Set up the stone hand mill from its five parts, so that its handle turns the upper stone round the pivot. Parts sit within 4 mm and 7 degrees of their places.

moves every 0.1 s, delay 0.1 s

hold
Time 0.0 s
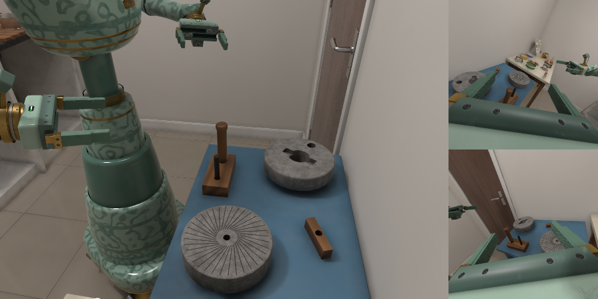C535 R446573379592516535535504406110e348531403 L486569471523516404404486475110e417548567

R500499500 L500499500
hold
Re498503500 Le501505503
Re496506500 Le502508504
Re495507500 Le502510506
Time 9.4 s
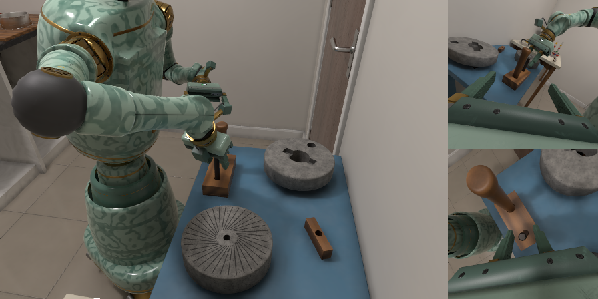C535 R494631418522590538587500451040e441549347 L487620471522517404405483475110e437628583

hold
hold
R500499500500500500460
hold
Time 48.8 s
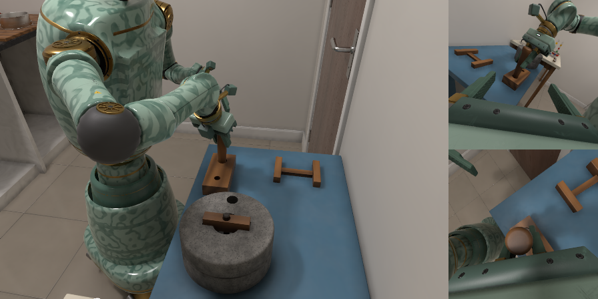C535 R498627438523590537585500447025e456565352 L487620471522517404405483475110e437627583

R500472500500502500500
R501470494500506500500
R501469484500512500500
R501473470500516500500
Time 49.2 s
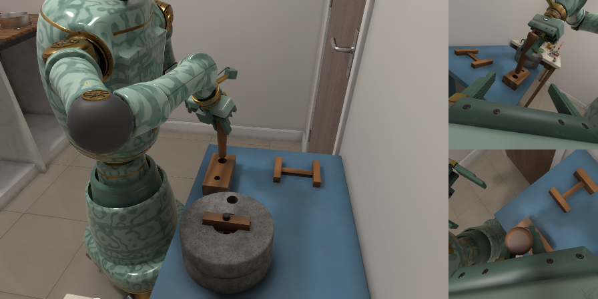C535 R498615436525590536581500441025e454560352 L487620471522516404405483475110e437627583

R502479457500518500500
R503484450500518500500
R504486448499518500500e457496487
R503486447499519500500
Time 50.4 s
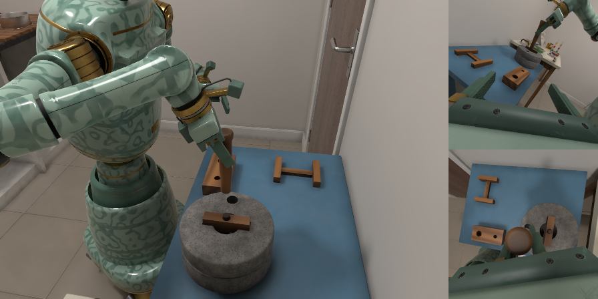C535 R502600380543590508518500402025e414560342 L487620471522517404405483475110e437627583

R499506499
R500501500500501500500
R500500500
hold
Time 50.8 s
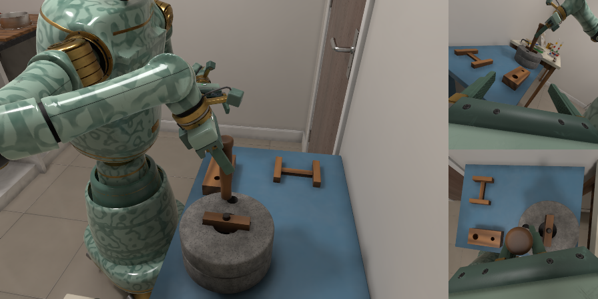C535 R502603379544590506514500401025e414560342 L487620471522517404405483475110e437627583

hold
R503501501
R507502501499500500500
R508502501
R506502500
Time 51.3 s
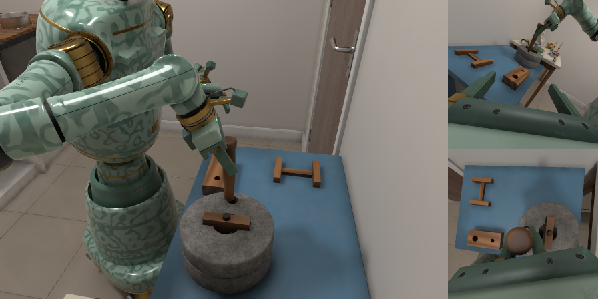C535 R504604380543590505514499401025e416560342 L487620471522517404405483475110e437627583

R503503500
R501505500
R500508500
R499509500
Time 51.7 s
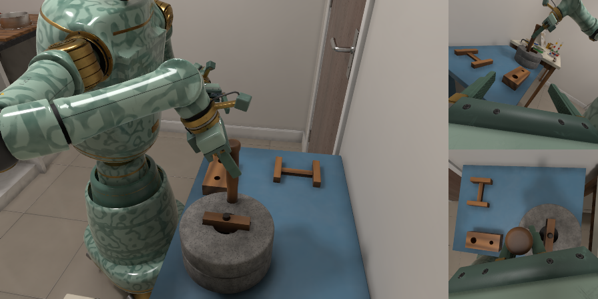C535 R505606379544590505514499401025e418560342 L487620471522517404405483475110e437627583

R499511500
R500513499
R500515499
R500515499
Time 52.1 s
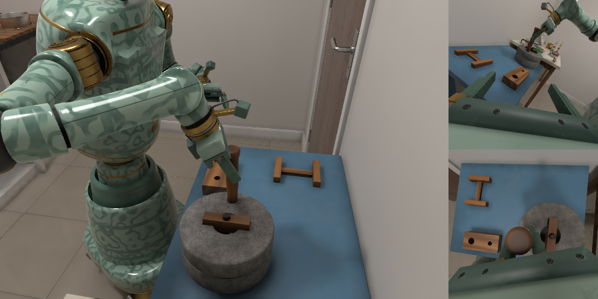C535 R505610380544590506514499401025e417561342 L487620471522516404405483475110e437627583

R499513499
R500511499
R500508499
hold
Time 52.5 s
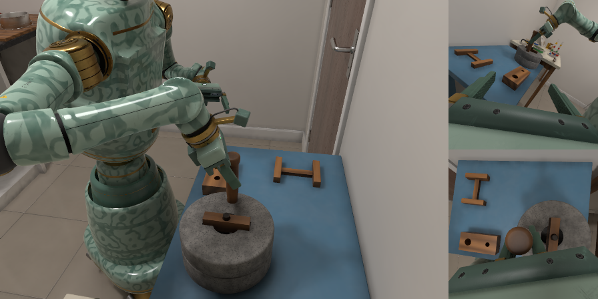C535 R505613380544590506514499401025e417562342 L487620471522516404405483475110e437627583

hold
R500500499500500500500
hold
hold
hold
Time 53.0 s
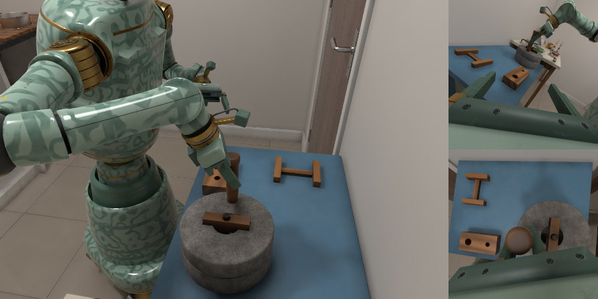C535 R505613380544590506514500401025e417562342 L487620471522517404405483475110e437627583

R500499500500500500500
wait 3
R499499500500500500533
hold
hold
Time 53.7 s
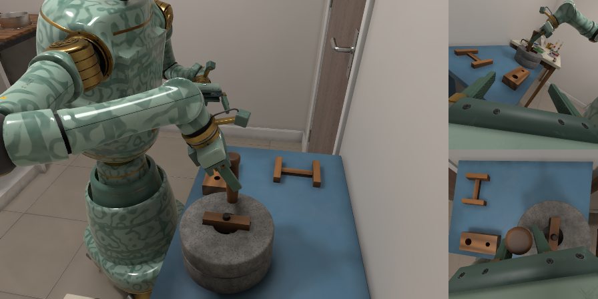C535 R505613380544590506514500401052e417562342 L487620471522516404405483475110e437627583

R500500500
R499499500
R497494500499500501500
R494486499
R489474499499500500500
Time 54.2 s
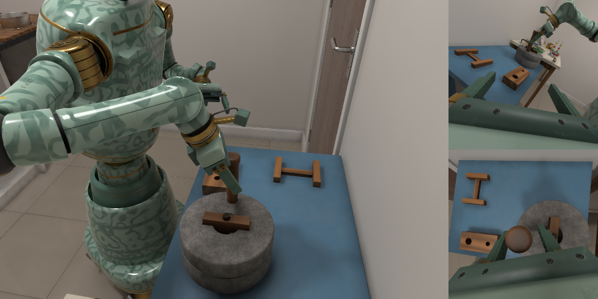C535 R505612379543590506514500401058e417562342 L487620471522517404405483475110e437627583

R482465498
R474464497
R469466497
R470471497
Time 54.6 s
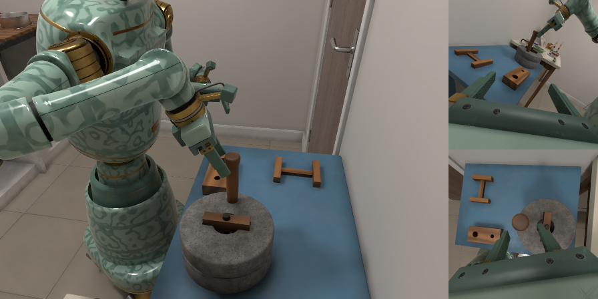C535 R497599378544590505514499401058e410561342 L487620471522516404405483475110e437627583

R475476497
R482483498
R488489499
R494495500
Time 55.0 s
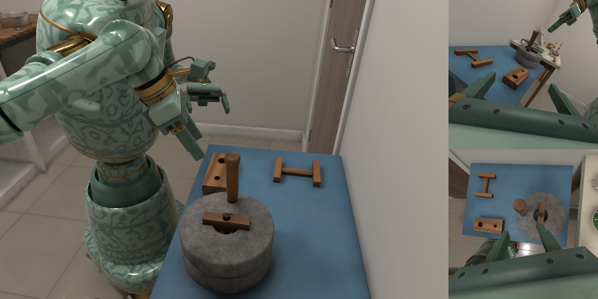C535 R487589377544590505514499401058e401562343 L487620471522516404405483475110e437627583

hold
R500500500
hold
hold
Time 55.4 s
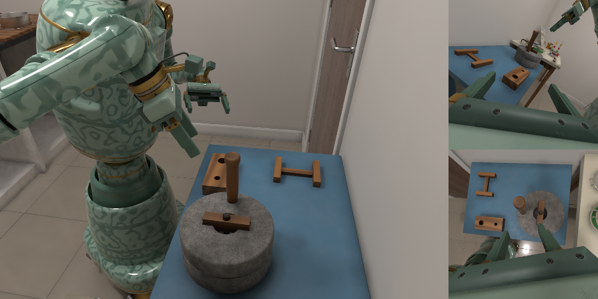C535 R485587377544590505514499401058e400562343 L487620471522517404405483475110e437627583

hold
hold
hold
hold
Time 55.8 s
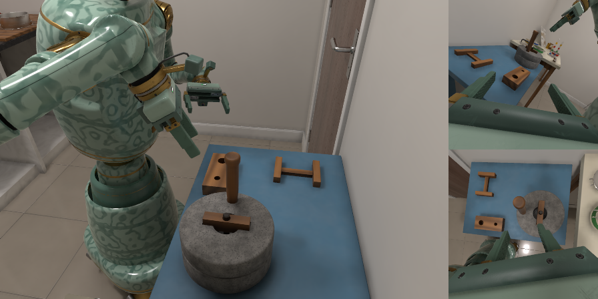C535 R485587377543590505514499401058e400562343 L487620471522517404405483475110e437627583

hold
hold
hold
hold
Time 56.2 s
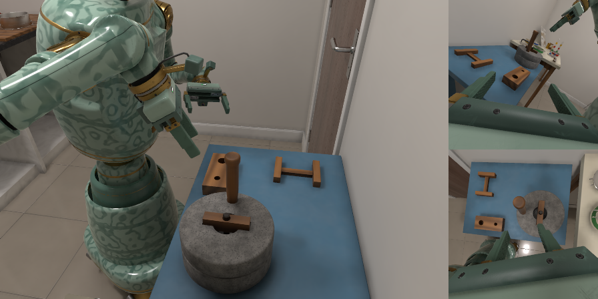C535 R485587377543590505514499401058e400562343 L487620471522517404405483475110e437627583

done
